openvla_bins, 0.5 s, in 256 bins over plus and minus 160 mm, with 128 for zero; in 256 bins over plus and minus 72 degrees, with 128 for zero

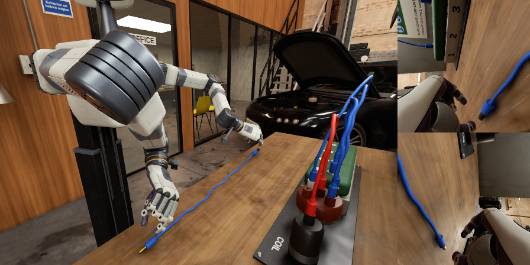R -115 223 449, -40 86 -32, 80 16 -57, 16, tips 16 25 124, 15 69 125, 6 43 74, -10 40 66, -22 39 59. L 284 55 936, 41 49 77, -83 -14 54, 20, tips 15 -22 124, 15 -71 126, 6 -43 74, -10 -41 66, -22 -39 60. Base. Camera 1202, -3 -95 -30

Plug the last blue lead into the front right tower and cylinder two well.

126 150 134 128 129 129 42 128 128 128 128 128 128 128 128 128 128 128 128 128 128 128 127 150 135 128 136 130 51 128 128 128 128 128 128 128 128 128 128 128 128 128 128 128 128 128 128
